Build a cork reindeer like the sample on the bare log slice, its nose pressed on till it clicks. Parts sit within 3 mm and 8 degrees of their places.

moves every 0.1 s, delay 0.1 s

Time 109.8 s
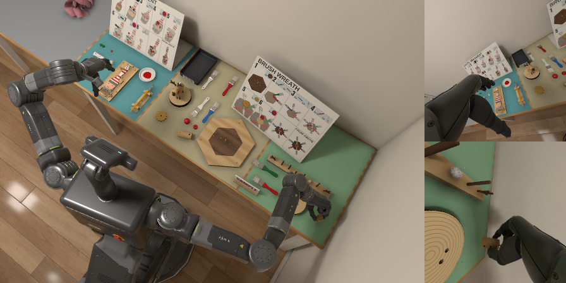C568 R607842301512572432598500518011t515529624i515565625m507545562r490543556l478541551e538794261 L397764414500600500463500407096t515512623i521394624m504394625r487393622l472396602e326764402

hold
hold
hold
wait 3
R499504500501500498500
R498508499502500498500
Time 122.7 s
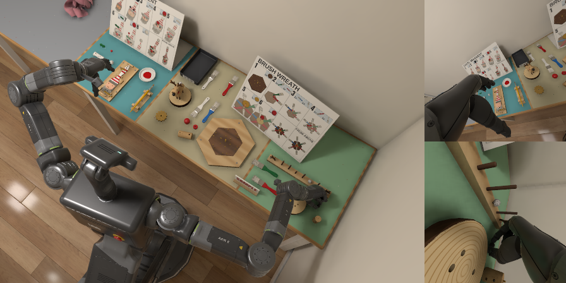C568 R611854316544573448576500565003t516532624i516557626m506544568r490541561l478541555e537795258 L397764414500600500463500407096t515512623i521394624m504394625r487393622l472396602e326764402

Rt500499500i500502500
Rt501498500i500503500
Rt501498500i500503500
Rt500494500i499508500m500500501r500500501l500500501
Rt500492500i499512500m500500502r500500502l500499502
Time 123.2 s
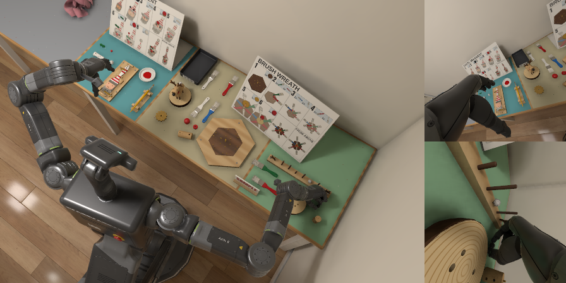C568 R611854316544573448576501565006t516530624i516558626m506544568r490541561l478541555e537795258 L397764414500600500463500407096t515512623i521394624m504394625r487393622l472396602e326764402

Rt500492500i499512500m500500502l501498503
Rt500494500i499509499m500500502r500500502l501499503
Rm500500502r500500502
Rt500503500i501500500m500500504r500499503l500500502
Rt501509499i501493499m500500502r500499501l500500501
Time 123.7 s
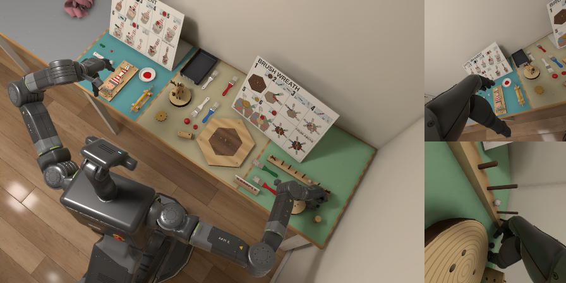C568 R611854316544573448576501565021t514522624i515571625m507544571r490541564l479539558e537795258 L397764414500600500463500407096t515512623i521394624m504394625r487393622l472396602e326764402

Rt502513498i502488498m500500498r500500498l500500498
Rt501512498i501487498l501500497
Ri501492499m500500497r500500497l501501497
R499498500i501495499m500500497r500500497l501501498
R499492500t501500500i500499500m500500497l501501498
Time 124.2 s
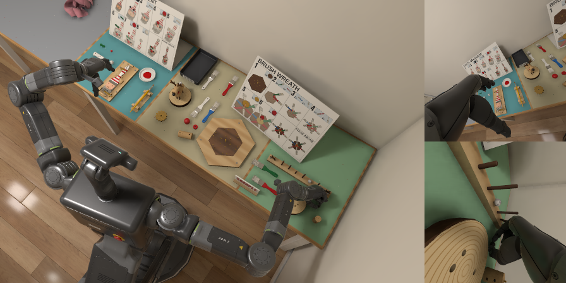C568 R611854316544573448576501565002t515535622i516560623m507544570r490540562l479540557e537795258 L397764414500600500463500407096t515512623i521394624m504394625r487393622l472396602e326764402

R499486500m500500497r500500497l500500498
R499483500t500497501i499504501m500500497r500501498l500500498
R499484499t499492502i499508502m499500507r500500506l500499505
R499489499
R499495500
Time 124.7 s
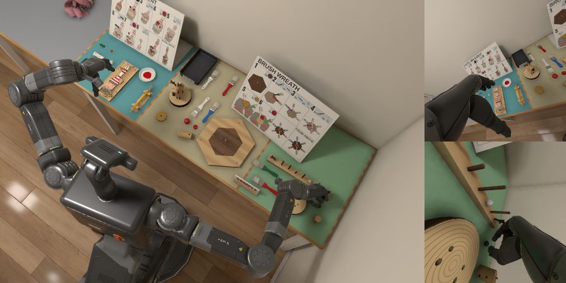C568 R611849316544573448576501565006t515532623i516563624m507544568r490540561l479540555e536795257 L397764414500600500463500407096t515512623i521394624m504394625r487393622l472396602e326764402

Rm500500502
hold
hold
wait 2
R499492500502503500500
R500485500505507501500
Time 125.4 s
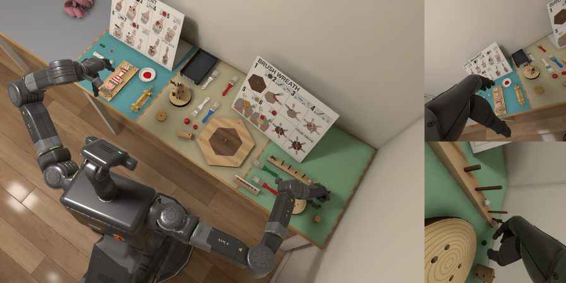C568 R611848316544573448576501565013t515527624i515567625m506543574r490540566l479539559e536795257 L397764414500600500463500407096t515512623i521394624m504394625r487393622l472396602e326764402

R502485499511515502500
R503491497516521503500
R503495497519525503500
R503496497520526503500
R502497497520526504500
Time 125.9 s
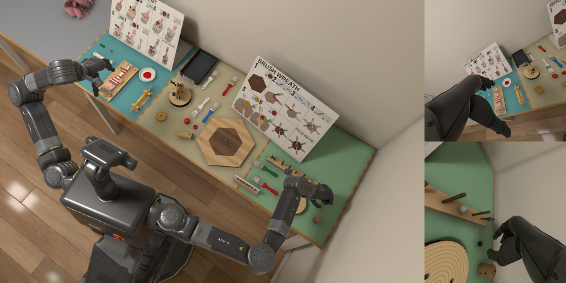C568 R612844315525587456593492537013t515527624i515567625m506543574r490540566l479539559e537795259 L397764414500600500463500407096t515512623i521394624m504394625r487393622l472396602e326764402

R502497496520526504500
R502498495519525503500
R502498495519525503500
R502498495520525503500
R502500496519524503500
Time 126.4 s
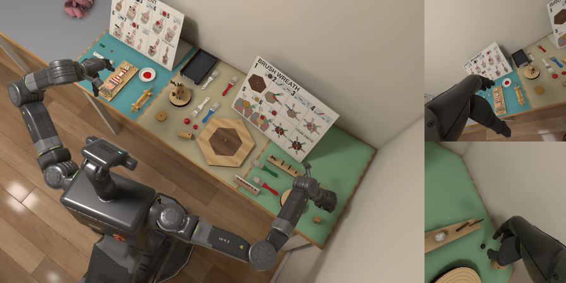C568 R613844314505598483599494489013t515527624i515567625m506543574r490540566l479539559e538795261 L397764414500600500463500407096t515512623i521394624m504394625r487393622l472396602e326764402

R501505496514518503500
R500508498508510502500
R499506499503504501500
hold
hold
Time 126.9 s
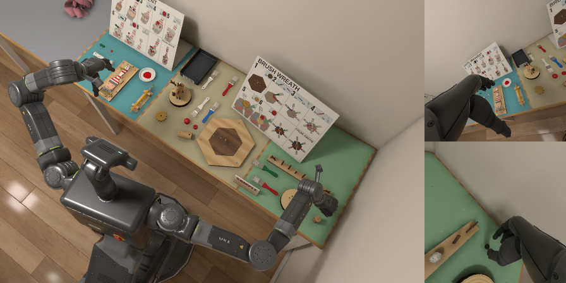C568 R613847314499600501594501466013t515527624i515567625m506543574r490540566l479539559e538795261 L397764414500600500463500407096t515512623i521394624m504394625r487393622l472396602e326764402

hold
hold
R499499500
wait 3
R498504500
R498510500500500499500
R498513500
R499510499
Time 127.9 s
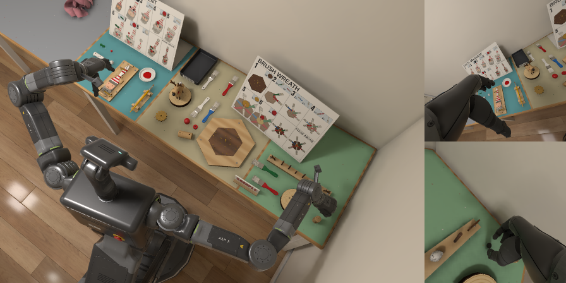C568 R613850314500600500594500467013t515527624i515567625m506543574r490540566l479539559e538795261 L397764414500600500463500407096t515512623i521394624m504394625r487393622l472396602e326764402

R499505500
hold
hold
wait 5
R499501499
R499503499
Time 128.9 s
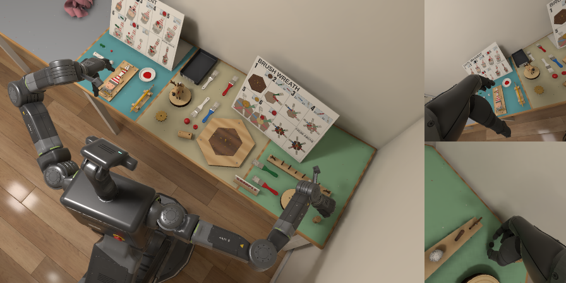C568 R613853314500600500594500467013t515527624i515567625m506543574r490540566l479539559e538795261 L397764414500600500463500407096t515512623i521394624m504394625r487393622l472396602e326764402

R499503499
hold
hold
Rt500505500i500496500
hold
Rt500505500i500495500
